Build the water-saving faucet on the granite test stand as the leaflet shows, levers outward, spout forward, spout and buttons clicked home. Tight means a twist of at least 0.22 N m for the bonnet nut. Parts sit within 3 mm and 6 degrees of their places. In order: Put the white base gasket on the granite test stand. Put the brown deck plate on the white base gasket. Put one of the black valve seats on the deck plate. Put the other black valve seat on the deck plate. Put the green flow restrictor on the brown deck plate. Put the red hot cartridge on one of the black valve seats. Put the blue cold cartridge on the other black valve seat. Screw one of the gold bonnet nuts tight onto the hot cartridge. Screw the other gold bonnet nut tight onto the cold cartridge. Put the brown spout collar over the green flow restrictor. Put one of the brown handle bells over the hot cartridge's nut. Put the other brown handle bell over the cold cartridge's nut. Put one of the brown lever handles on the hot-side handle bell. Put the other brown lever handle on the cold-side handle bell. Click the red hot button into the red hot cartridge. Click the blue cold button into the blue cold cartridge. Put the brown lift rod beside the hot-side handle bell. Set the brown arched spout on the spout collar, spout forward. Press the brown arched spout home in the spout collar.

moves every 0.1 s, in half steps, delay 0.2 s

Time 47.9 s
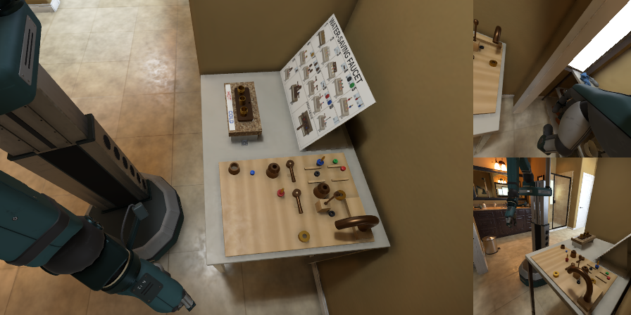C561 R471639247503600503576499435016t517525607i517569608m506543575e419505280

R472484402497512503500
R475486414497510503500
R479492435499508502500
R485494457499504502500
R492496477
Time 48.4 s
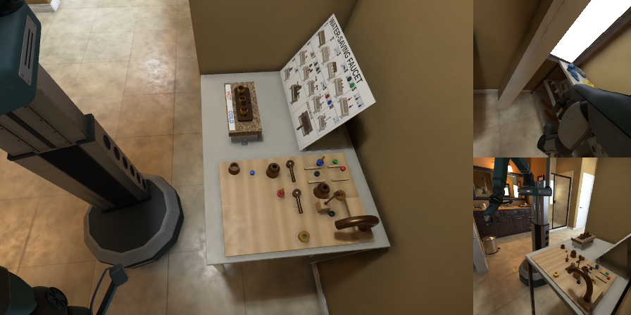C561 R465635221501600501569500427016t517525607i517569608m506543575e411506271

hold
hold
hold
R498502499
R498512499e500512500
R500526500e500526500
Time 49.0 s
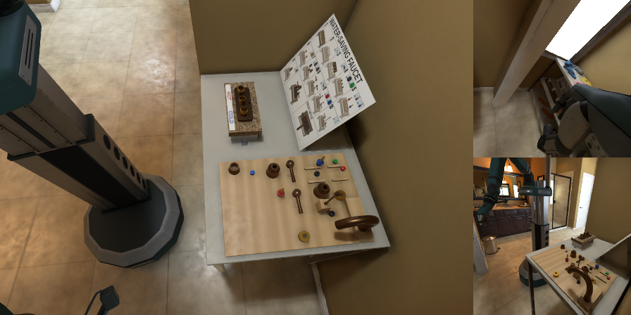C561 R463634216500600500567500426016t517525607i517569608m506543575e410507269

R500538500e500538500
R500548500e501546498
R498554499e502552496
R500548500e501548498
R500542500e500544500
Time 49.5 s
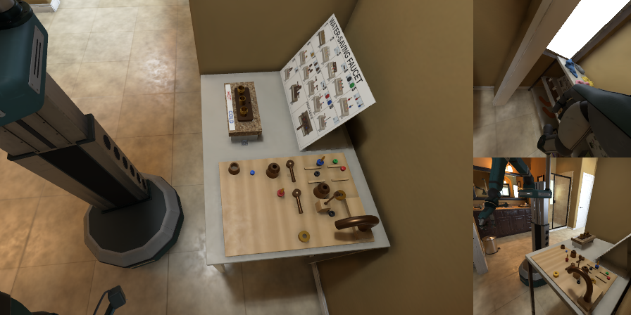C561 R463642215500600500567500426016t517525607i517569608m506543575e410514269

R500544500e500544500
R498544499e500544500
R500544500e500544500
R500542500e500542500
R499542502e500542500
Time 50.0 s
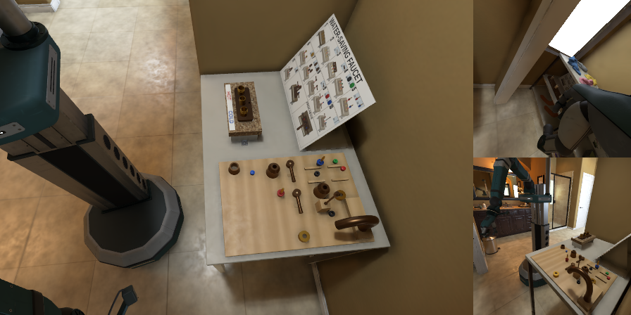C561 R463654215500600500567500426016t517525607i517569608m506543575e410526268

R498540499e500542500
R498542499e500542500
R500540500e500540500
R500538500e500540500
R500530500e497532503
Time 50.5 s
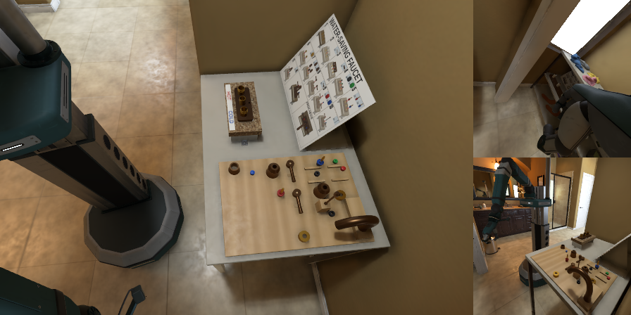C561 R463665215500600500567500426016t517525607i517569608m506543575e410537268

R500518500e497520503
hold
R500498500
hold
hold
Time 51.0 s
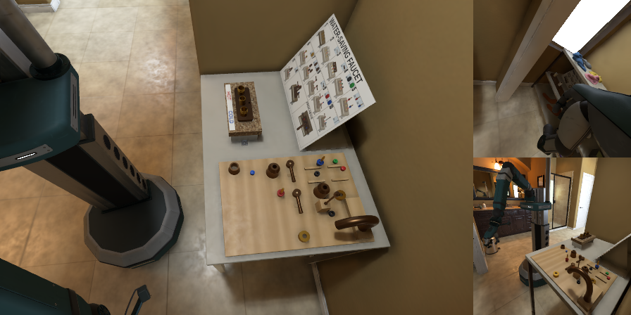C561 R463671215500600500567500426016t517525607i517569608m506543575e410544269

B500500501
B500500507
B500500519
B500500534
R501500503 B500500548
B500500559
